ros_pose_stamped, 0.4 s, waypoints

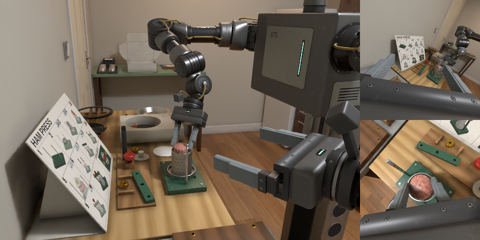R 443 -54 968, 40 40 -83, 71 -70 0, 50. L 497 418 1179, 45 -89 -7, -89 -45 9, 110. Camera 715 763 1364, -29 -89 -34, -95 30 2
right_pose: {position: {x: 0.4425, y: -0.0544, z: 0.9676}, orientation: {x: -0.881, y: -0.369, z: -0.272, w: 0.114}}
right_gripper: {position: 0.0501}
left_pose: {position: {x: 0.4970, y: 0.4185, z: 1.1786}, orientation: {x: 0.639, y: -0.356, z: 0.564, w: 0.383}}
left_gripper: {position: 0.1100}

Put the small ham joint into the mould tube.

right_pose: {position: {x: 0.4419, y: -0.0552, z: 0.9667}, orientation: {x: -0.879, y: -0.373, z: -0.272, w: 0.117}}
right_gripper: {position: 0.0631}
left_pose: {position: {x: 0.4968, y: 0.4188, z: 1.1784}, orientation: {x: 0.639, y: -0.356, z: 0.565, w: 0.383}}
